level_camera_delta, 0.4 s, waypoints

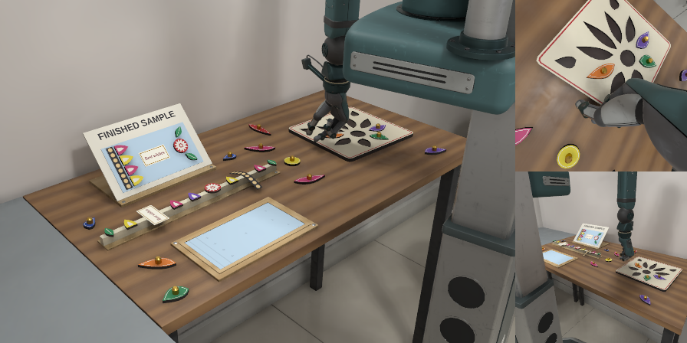R 152 633 1322, -52 80 -30, 69 60 40, 0, tips 56 47 115, 20 45 119, 5 40 64. Base. Camera 671, 0 48 88, 100 0 0

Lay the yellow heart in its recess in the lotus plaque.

R448504438499497500500t500500500i500500500m500500500 B500500500
